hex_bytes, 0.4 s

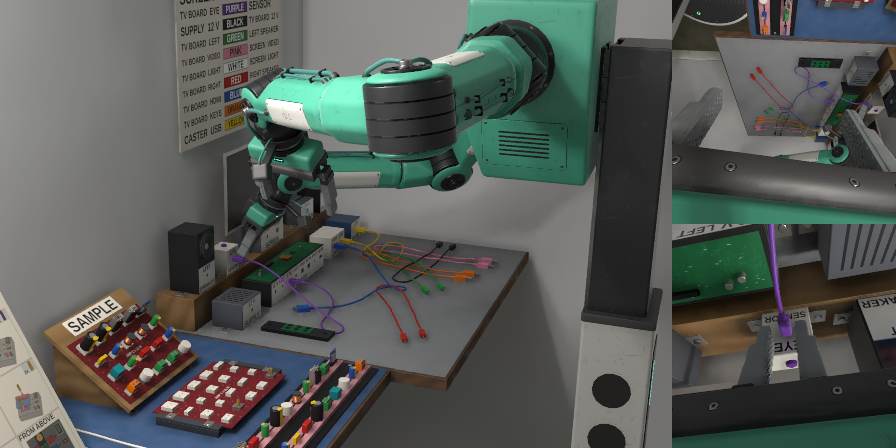R -190 672 2040, -45 88 17, -36 0 -93, 21. L -56 414 1521, 16 86 49, -88 -9 46, 110. Base. Camera 803, 0 29 96, 100 -1 0

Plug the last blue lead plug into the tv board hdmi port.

B536795686827DF54FB867FF801801800800800000800800800
